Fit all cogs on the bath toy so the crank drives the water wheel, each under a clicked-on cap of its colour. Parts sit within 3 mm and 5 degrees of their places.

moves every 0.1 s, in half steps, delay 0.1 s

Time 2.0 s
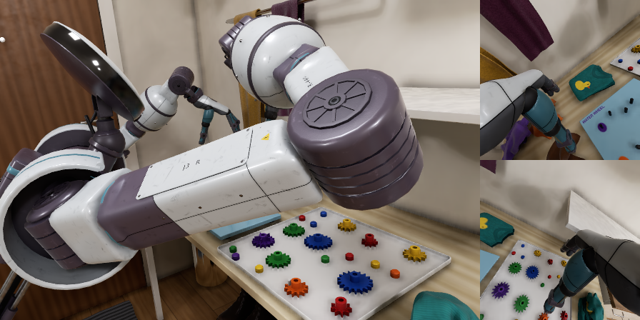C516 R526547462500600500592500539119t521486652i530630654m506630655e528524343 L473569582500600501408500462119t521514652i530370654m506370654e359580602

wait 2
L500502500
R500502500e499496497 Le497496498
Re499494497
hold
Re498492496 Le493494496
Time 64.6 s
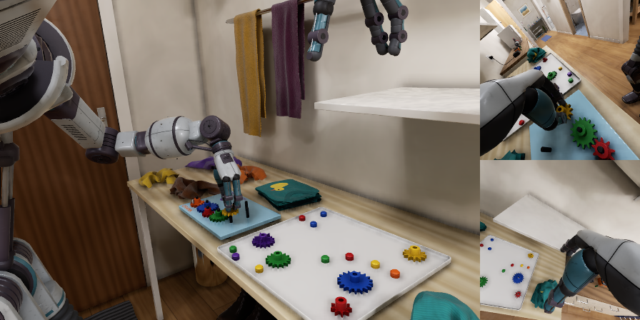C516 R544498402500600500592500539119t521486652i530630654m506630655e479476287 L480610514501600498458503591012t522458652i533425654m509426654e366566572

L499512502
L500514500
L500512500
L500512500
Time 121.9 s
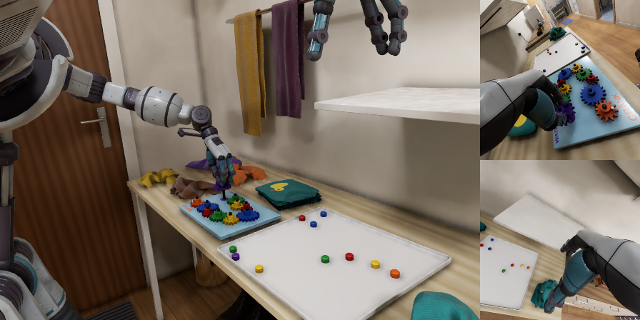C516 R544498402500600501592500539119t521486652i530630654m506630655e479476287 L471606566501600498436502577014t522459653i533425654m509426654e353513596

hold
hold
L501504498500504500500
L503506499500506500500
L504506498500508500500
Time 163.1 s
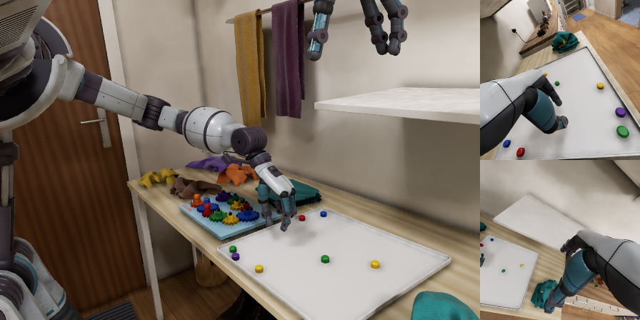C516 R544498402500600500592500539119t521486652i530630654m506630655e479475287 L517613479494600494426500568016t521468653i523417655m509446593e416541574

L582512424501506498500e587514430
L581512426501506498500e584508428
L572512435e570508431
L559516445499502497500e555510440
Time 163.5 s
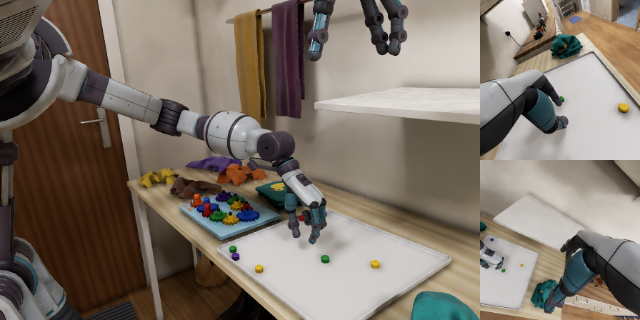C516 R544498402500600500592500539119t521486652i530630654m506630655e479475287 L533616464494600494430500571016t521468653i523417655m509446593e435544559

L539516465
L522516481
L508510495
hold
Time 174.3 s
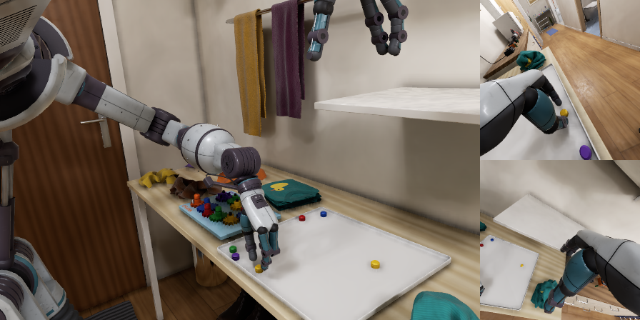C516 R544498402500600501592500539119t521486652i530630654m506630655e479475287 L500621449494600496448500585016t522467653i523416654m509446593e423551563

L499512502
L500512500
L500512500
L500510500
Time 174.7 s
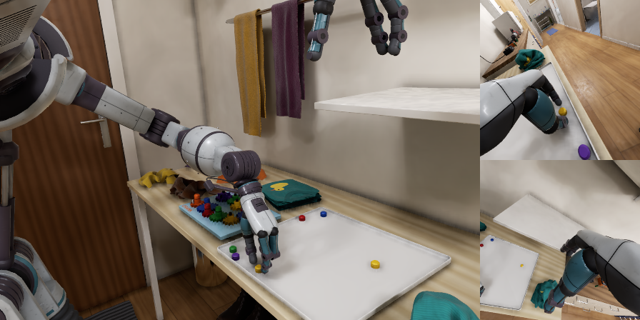C516 R544498402500600501592500539119t521486652i530630654m506630655e479475287 L500624449494600496448500585016t522467653i523416654m509446593e422552563

L500510500
L500510500
L500500500t500501500i500498500
Lt500497500i500502500m500500499
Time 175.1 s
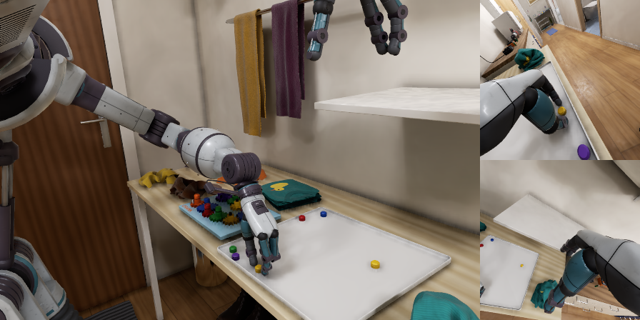C516 R544498402500600501592499539119t521486652i530630654m506630655e479475287 L500625449494600496448500585016t522467653i523417654m509446593e422553562

Lt500496500i500503500m500501496
hold
Lt500497500i501503500m500500496
Li501503500m500500496
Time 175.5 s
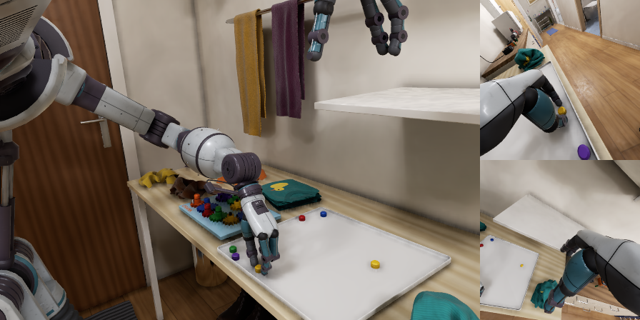C516 R544499402500600501592500539119t521486652i530630654m506630655e479475287 L500625449494600496448500585011t522464653i523419654m509446589e422553562

Lt500501500i500499500m499499504
Lt499499500i499501500
Lt500497501i500502501
Lm500500502
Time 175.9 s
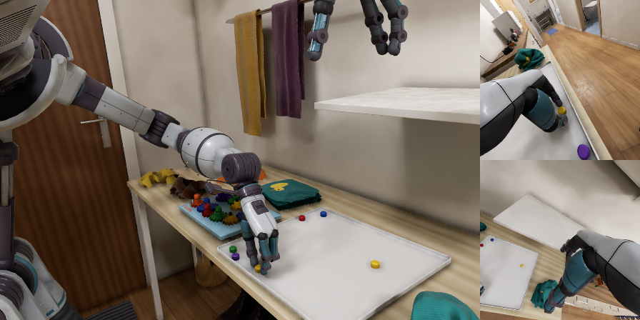C516 R544498402500600501592500539119t521486652i530630654m506630655e479475287 L500625449494600496448500585009t522463653i523420654m508446592e422553562

Lt500496500i501504500
Lt500497499
Lt500495498i500506498m500500497
L499500502m500501496
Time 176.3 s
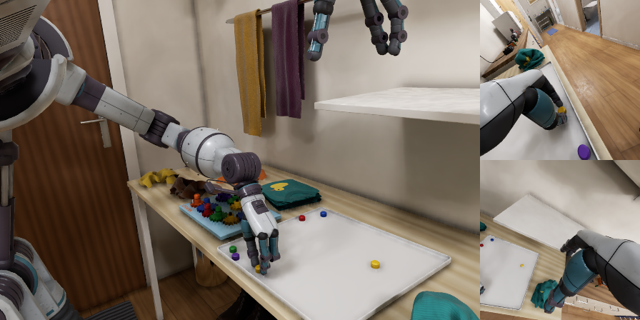C516 R544498402500600501592500539119t521486652i530630654m506630655e479475287 L500624449494600496448500585006t522460653i524422655m508446593e422553562

L499496502t500495499m500500496
L500482500m500500496
L499466502m500500496
L492454523m500500496
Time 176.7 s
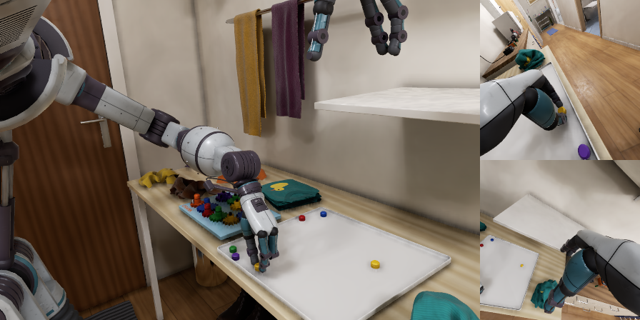C516 R544498402500600501592500539119t521486652i530630654m506630655e479475287 L500622449494600496448500585005t521460653i524423655m508446587e422552563

L484452551
L477460580
L470474602
L466486613e424454563
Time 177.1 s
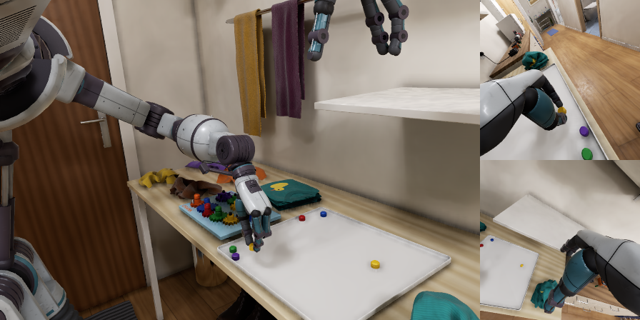C516 R544498401500600501592500539119t521486652i530630654m506630655e479475287 L496614461494600496448500585005t521460653i524423655m508446584e417546570

L466486613m500499499e422452559
L468486613e421454554
L467488612499500502500e419458545
L466488613e419458541
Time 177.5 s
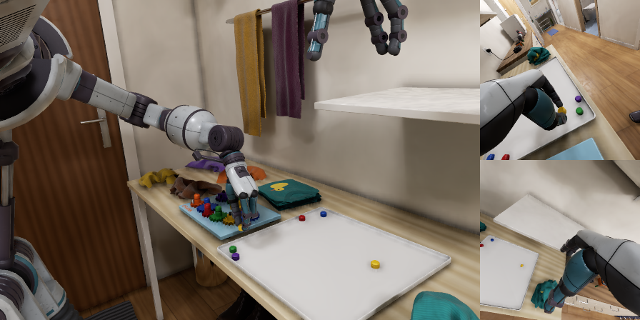C516 R544499402500600501592500539119t521486652i530630654m506630655e479475287 L489611484494600496448501585006t521460653i524423655m508445583e400537582

L468486613e422458536
L468492603
L473494590
L482500565
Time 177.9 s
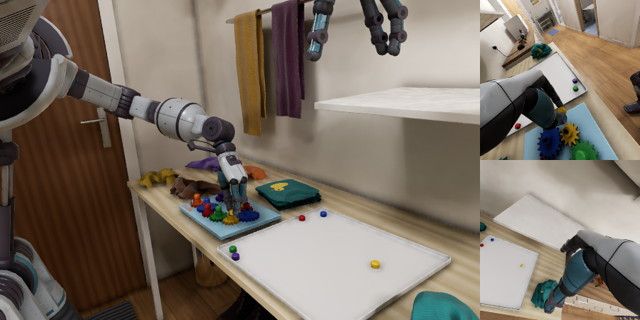C516 R544498402500600501592500539119t521486652i530630654m506630655e479475287 L483608506494600495448501585006t521460653i524423655m508445583e384529590

L489506540
L494508517
hold
hold
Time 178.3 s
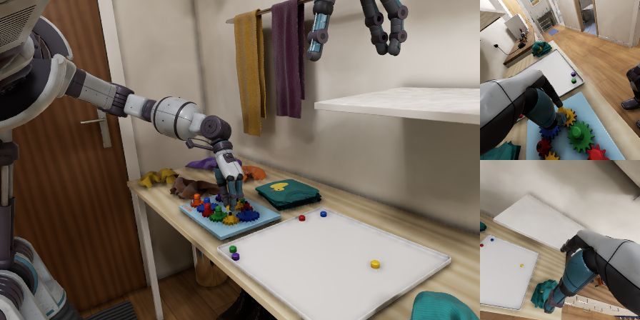C516 R544498402500600501592500539119t521486652i530630654m506630655e479475287 L480609514494600495448501585006t521460653i524423655m508445583e377527592

hold
L500500500
L501504503
L501508503
L501510503t501494498
L500510500
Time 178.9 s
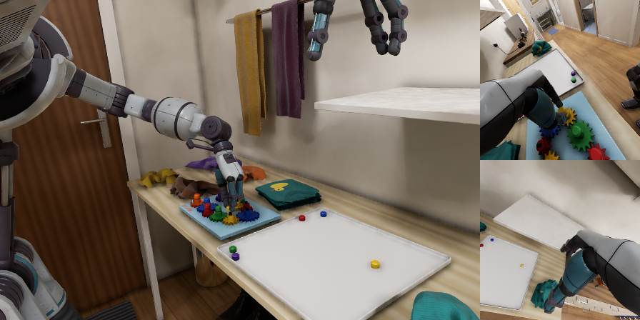C516 R544498402500600501592500539119t521486652i530630654m506630655e479475287 L480610514494600495448501585006t521460653i524423655m508445583e377527591

L500510500
L500510500
L500508500
L500510500
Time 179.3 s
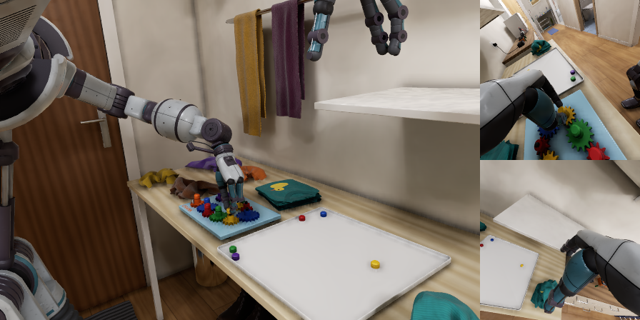C516 R544498402500600501592500539119t521486652i530630654m506630655e479475287 L480612514494600495448501585005t521459653i523423655m508445583e378528591

L500510500
L500508500
hold
L500504500
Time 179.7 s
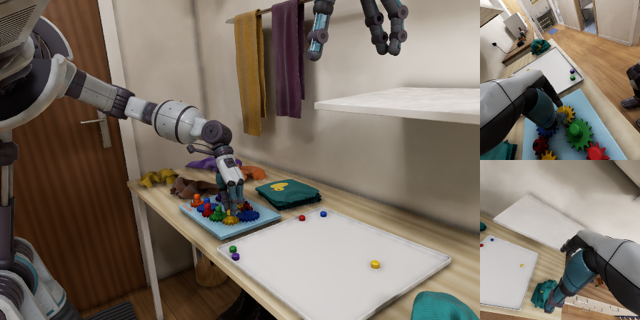C516 R544498402500600501592500539119t521486652i530630654m506630655e479475287 L480613514494600495448501585005t522459653i523423655m508445583e378529591

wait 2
Lt501497500i500503500
L499502502t500499500i500501500
L499500502t500501500i500499500
L500498500
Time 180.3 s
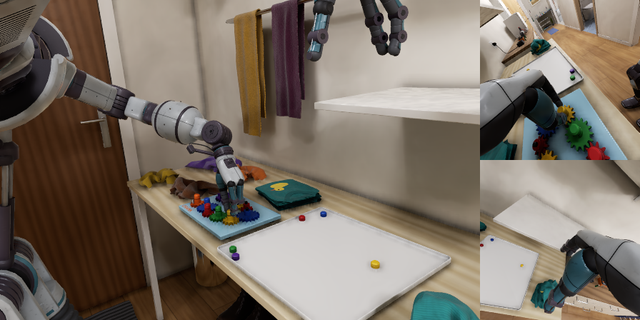C516 R544499402500600501592500539119t521486652i530630654m506630655e479475287 L480614514494600495448501585006t522460653i523422655m508445583e378529591

Lt500501500i500499500
L500496500t500501500
L502484501t500504500i499496500
L509472501500498500500
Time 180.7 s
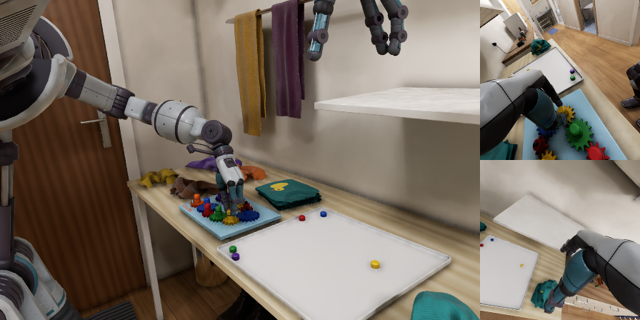C516 R544498402500600501592500539119t521486652i530630654m506630655e479475287 L480613514494600495448501585008t521461653i523420655m508445583e378529591

L536470504500496500500t500504500m500500502e523490501
L565480506500492500500t500503500m500500503e546498494
L593494510500488500500m500499504e566510485
L607504514500484500500m500499504e573518478
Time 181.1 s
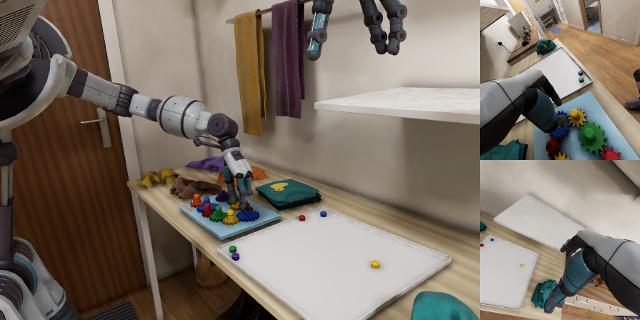C516 R544498402500600500592499539119t521486652i530630654m506630655e479475287 L489608515494600495444501583015t521466653i523417655m509445586e382527591

L612512514500482500500m500500503e576520475
L612514514501480498500t500501500m500500503e575520472
L611516512501478498500e574520469
L613514513501478498500m500500502e574518466
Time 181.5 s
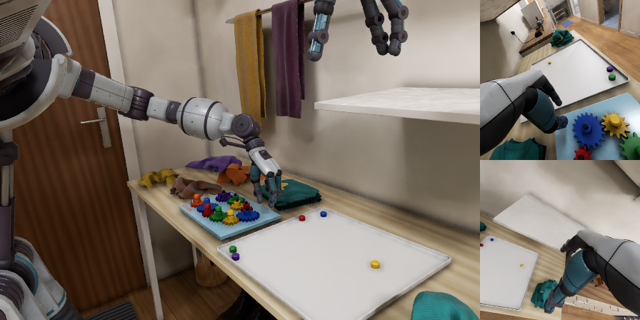C516 R544499402500600500592500539119t521486652i530630654m506630655e479475287 L512611518494600494434500575016t521467653i523417655m509445590e398531586

L613516513501478498500e576516463
L612518514501478498500m500501502e576514459
L612518514501480498500e577512454
L610518513502482497500e576512451
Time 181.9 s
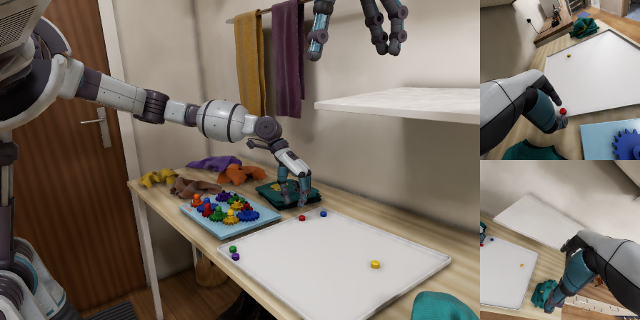C516 R544498402500600500592500539119t521486652i530630654m506630655e479475287 L535614521494600493424500564016t521467653i523417655m509445592e414535578

L597520512502486497500m500500501e572512451
L579522510502488497500
L554516508
L528518504501496498500
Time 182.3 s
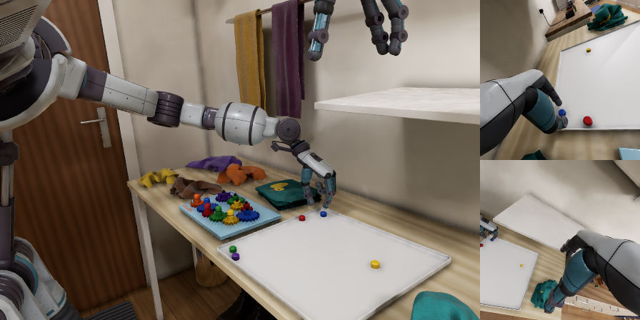C516 R544498402500600500592499539119t521486652i530630654m506630655e479475287 L554617523496600493418501557016t521467653i523417655m509446593e428537568

L511512502
hold
hold
L500502500
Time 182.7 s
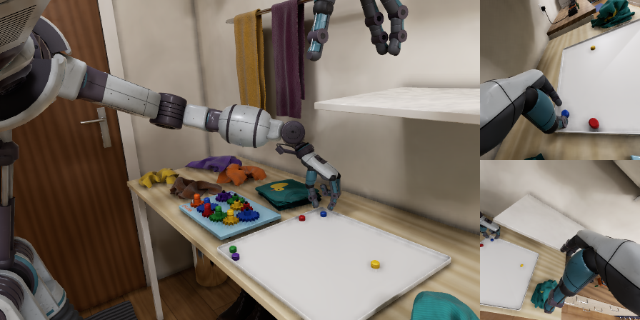C516 R544498402500600500592500539119t521486652i530630654m506630655e479475287 L556619523496600493417501556016t521467653i523417655m509446593e431539565

hold
L501506498
L499508497
L499512497
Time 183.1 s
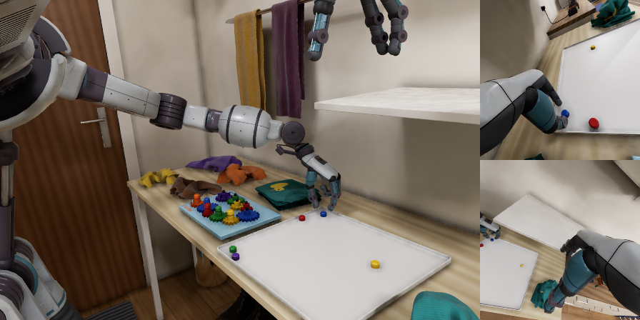C516 R544498402500600501592500539119t521486652i530630654m506630655e479475287 L556620523496600493417501556016t521467653i523417655m509446593e431539565

L500512500
L500512500
L500512500
L500512500
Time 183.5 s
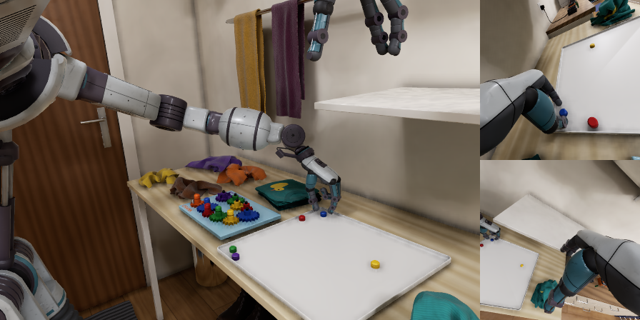C516 R544498402500600501592500539119t521486652i530630654m506630655e479475287 L556622523496600493417501556016t521467653i523417655m509446593e432540564

L500512500
L500512500
L500510500
L500512500
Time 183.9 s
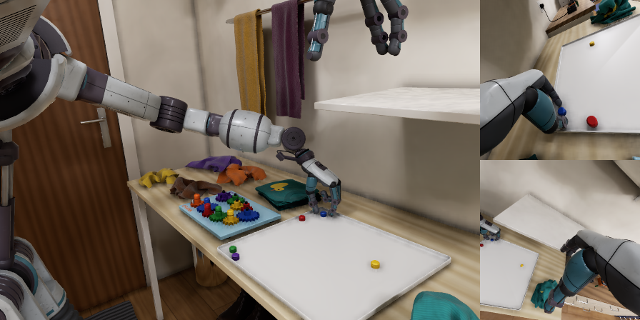C516 R544498402500600501592500539119t521486652i530630654m506630655e479475287 L556625523496600493417501556016t521467653i523417655m509446593e432541563

L500500500
hold
hold
hold
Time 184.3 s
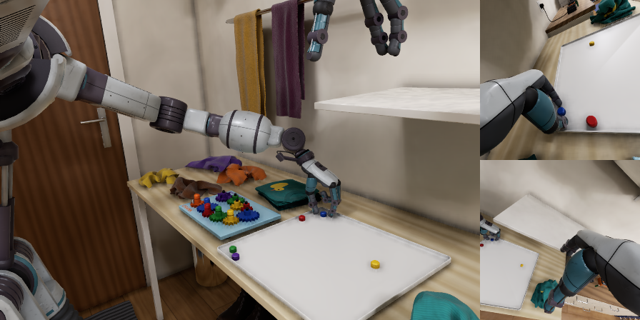C516 R544499402500600501592500539119t521486652i530630654m506630655e479475287 L556625523496600493417501556016t521467653i523417655m509446593e432542563

Li500499500
hold
Lt500499500i500502500
Lt500496500i500505500
Li501506500
Lt500496500i501506500
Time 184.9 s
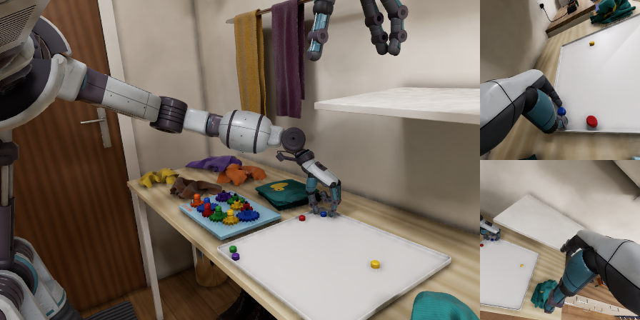C516 R544498402500600501592500539119t521486652i530630654m506630655e479475287 L556625523496600493417501556014t521466653i523419655m509445593e432542563

Lt500497500i501505500
Lt500497500i500503500
Lt500500499
Lt500497499i500505498m500500497
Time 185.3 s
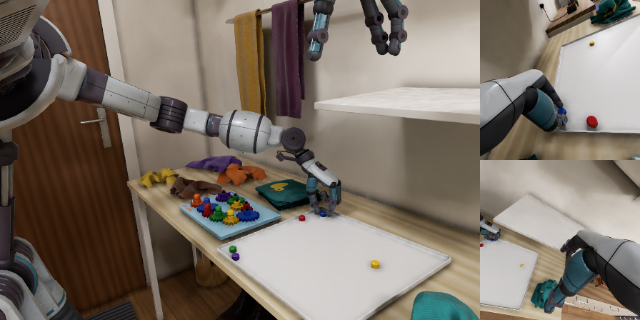C516 R544498402500600501592500539119t521486652i530630654m506630655e479475287 L556625523496600493417501556008t521463653i524424655m509445593e432542563

Li501505498m500501496
L499498502t501495500i501505499m500501496
L499494502m500500496
L500482500t500495499m500500496
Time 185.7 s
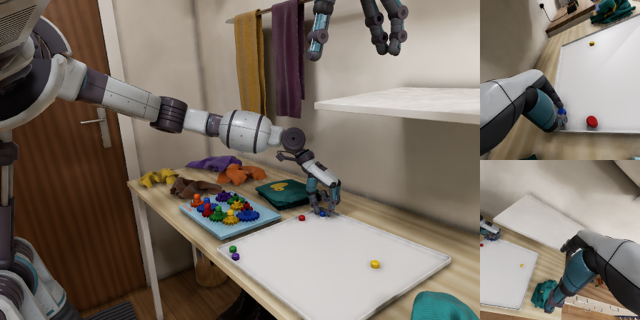C516 R544498402500600501592500539119t521486652i530630654m506630655e479475287 L556625523496600493417501556007t521463653i524426655m509446589e432542563

L496468500m500500496
L477456499
L451452499
L421462497t501496499m500499499
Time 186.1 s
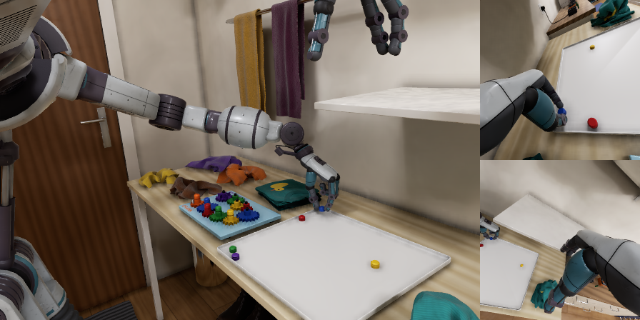C516 R544498402500600501592500539119t521486652i530630654m506630655e479475287 L555619523497600493417501556006t521462653i524425655m509446584e430539566

L401472499e418476562
L388484497e410476559
L388484497499500502500e408478555
L386488496e408482548
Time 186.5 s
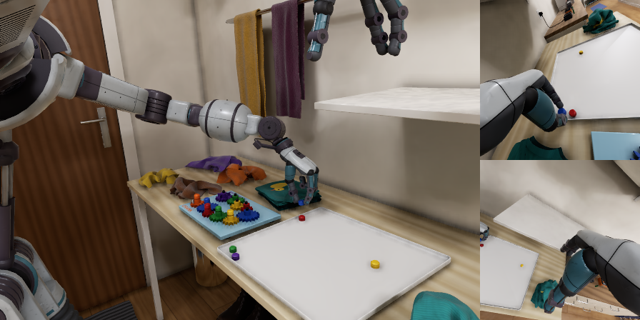C516 R544498402500600501592500539119t521486652i530630654m506630655e479475287 L536612522497600494417501556007t521463653i524426655m509445584e414534578

L386490496e408482543
L389486496
L389488496
L400492498
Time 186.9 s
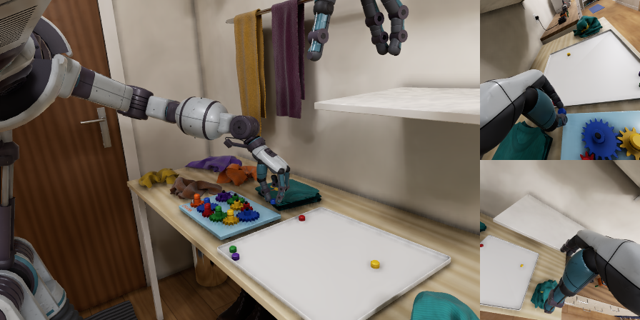C516 R544498402500600501592500539119t521486652i530630654m506630655e479475287 L513609521497600494417501556007t521463653i524426655m509445584e395530587

L417492499
L442500498
L465506499
L486506500
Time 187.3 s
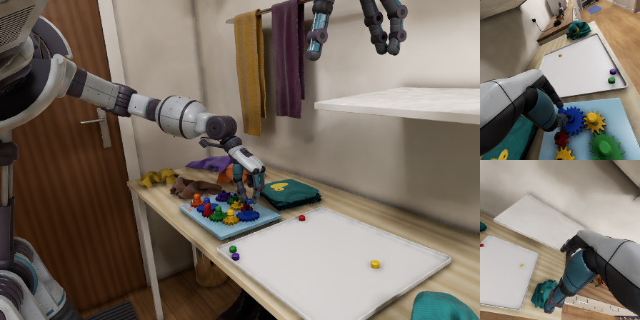C516 R544498402500600501592499539119t521486652i530630654m506630655e479475287 L496608521497600493417501556007t521463653i524426655m509445584e380527591

L496504500
hold
hold
hold
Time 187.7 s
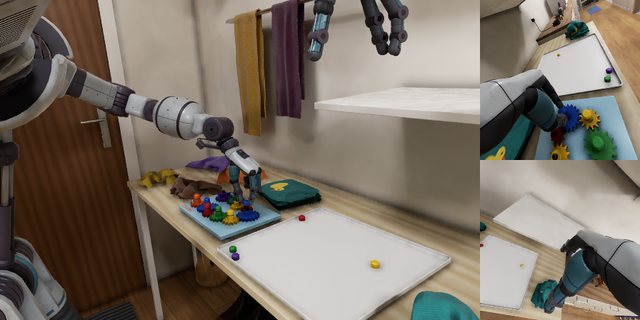C516 R544498402500600501592500539119t521486652i530630654m506630655e479475287 L494609521496600493417501556007t521463653i524426655m509445584e378527592

L501504498
L502510497
L501512498
L500512500
L500510500e504498500
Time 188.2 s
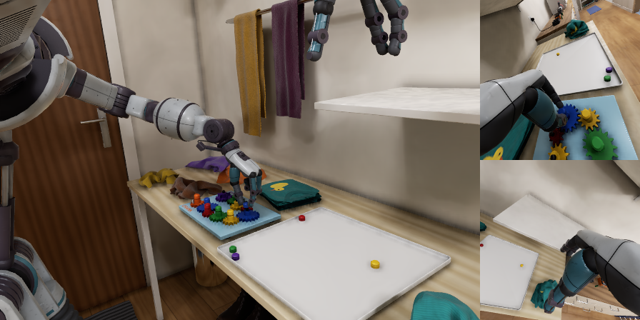C516 R544499402500600500592500539119t521486652i530630654m506630655e479475287 L494611520496600493417501556007t521463653i524426655m509445584e379528591

L500512500
L500510500
L500512500
L500510500t501496499i500504499
